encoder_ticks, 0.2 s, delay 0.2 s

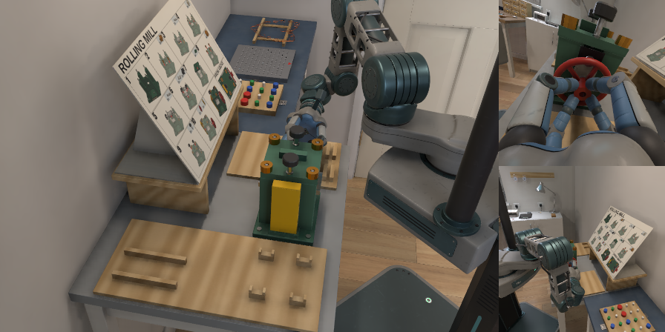R joints -31 56 69 115 -67 60 6, 324 238 73, -61 78 -14, 74 50 -46, 23, tips 0 -20 157, 22 0 156, 0 22 157, -21 0 157. Torso joints 589. Base. Camera -388 922 849, 62 -47 -63, -60 -80 0
1693,2681,2831,3356,1285,2733,2115,23,0,-20,157,22,0,156,0,22,157,-21,0,157,589,0,0,2048

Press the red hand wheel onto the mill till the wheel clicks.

1701,2679,2832,3349,1281,2738,2119,9,0,1,146,-11,2,135,2,-14,133,11,2,136,589,0,0,2048
